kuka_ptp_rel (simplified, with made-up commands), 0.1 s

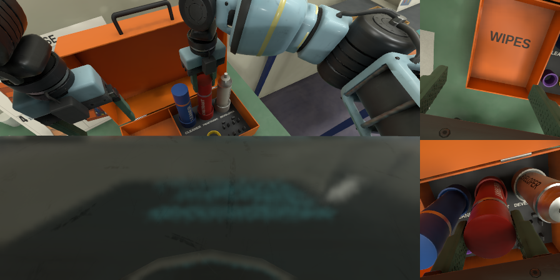R joints 105 8 -83 84 86 -95 47, 478 20 176, 1 1 -100, 47 -88 -1, 51. L joints 132 63 -97 142 -71 91 -74, 290 239 240, 0 0 -100, 46 -89 0, 100. Torso joints 474. Base. Head 0 66. Camera 126 0 521, 41 0 -91, 0 -100 0

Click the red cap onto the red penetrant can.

R: PTP_REL {A1 -0.09, A2 0.01, A3 -0.05, A4 0.01, A5 -0.08, A6 0.07, A7 0.00}
R: GRIP(43.0)
